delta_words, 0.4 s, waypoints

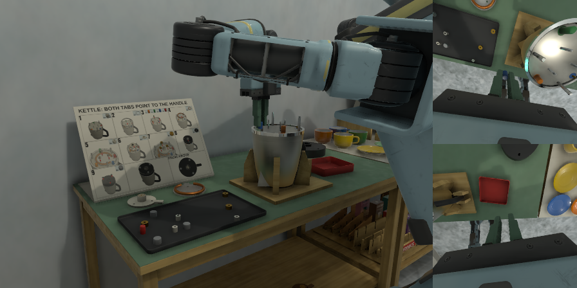R 468 98 1238, 1 100 -1, 71 0 71, 16. L 122 161 937, 1 100 -1, 81 0 59, 12. Base. Camera 395, 0 23 97, 100 0 0

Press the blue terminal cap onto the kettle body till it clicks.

R down 1 L right 59 up 34 away 55 tipaway 0 close 4 B500500500
